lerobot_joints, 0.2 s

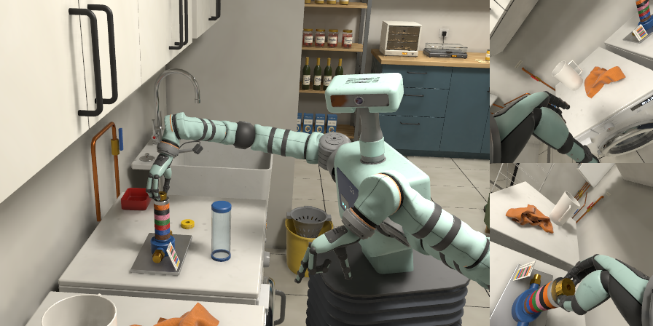R joints 92 51 -54 74 115 -84 19, 637 -124 198, -1 0 -100, 67 74 -1, 21, tips 12 21 104, 20 56 105, 5 55 104. L joints -42 85 87 121 131 -102 52, 337 448 268, 0 0 -100, -100 0 0, 61, tips 13 10 103, 13 -89 104, 5 -37 63. Torso joints 196. Base. Camera 642 1285 832, -16 -92 -36, -99 16 2
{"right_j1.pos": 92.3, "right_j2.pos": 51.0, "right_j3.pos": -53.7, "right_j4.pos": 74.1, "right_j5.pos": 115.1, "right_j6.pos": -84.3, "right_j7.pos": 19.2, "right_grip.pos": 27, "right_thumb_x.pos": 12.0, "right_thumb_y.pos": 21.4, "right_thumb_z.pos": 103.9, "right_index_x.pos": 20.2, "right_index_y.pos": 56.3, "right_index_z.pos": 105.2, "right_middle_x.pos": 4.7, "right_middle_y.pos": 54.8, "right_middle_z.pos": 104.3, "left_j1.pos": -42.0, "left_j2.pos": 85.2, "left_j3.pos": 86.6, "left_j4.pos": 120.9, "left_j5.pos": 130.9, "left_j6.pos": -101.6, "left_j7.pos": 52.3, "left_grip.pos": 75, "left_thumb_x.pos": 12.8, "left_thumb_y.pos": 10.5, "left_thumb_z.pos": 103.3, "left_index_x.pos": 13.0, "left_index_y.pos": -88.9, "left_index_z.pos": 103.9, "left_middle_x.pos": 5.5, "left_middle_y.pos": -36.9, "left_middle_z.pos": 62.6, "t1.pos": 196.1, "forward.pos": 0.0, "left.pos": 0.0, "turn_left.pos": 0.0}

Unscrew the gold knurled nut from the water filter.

{"right_j1.pos": 92.7, "right_j2.pos": 44.0, "right_j3.pos": -47.9, "right_j4.pos": 58.2, "right_j5.pos": 131.7, "right_j6.pos": -98.2, "right_j7.pos": -10.4, "right_grip.pos": 9, "right_thumb_x.pos": 14.1, "right_thumb_y.pos": 36.1, "right_thumb_z.pos": 99.8, "right_index_x.pos": 18.9, "right_index_y.pos": 46.7, "right_index_z.pos": 102.4, "right_middle_x.pos": 4.6, "right_middle_y.pos": 50.0, "right_middle_z.pos": 102.3, "left_j1.pos": -42.0, "left_j2.pos": 85.1, "left_j3.pos": 86.6, "left_j4.pos": 120.9, "left_j5.pos": 131.0, "left_j6.pos": -101.7, "left_j7.pos": 52.3, "left_grip.pos": 75, "left_thumb_x.pos": 12.7, "left_thumb_y.pos": 10.3, "left_thumb_z.pos": 103.3, "left_index_x.pos": 13.2, "left_index_y.pos": -89.1, "left_index_z.pos": 104.1, "left_middle_x.pos": 5.5, "left_middle_y.pos": -36.8, "left_middle_z.pos": 62.5, "t1.pos": 196.2, "forward.pos": -0.1, "left.pos": -0.1, "turn_left.pos": 0.0}
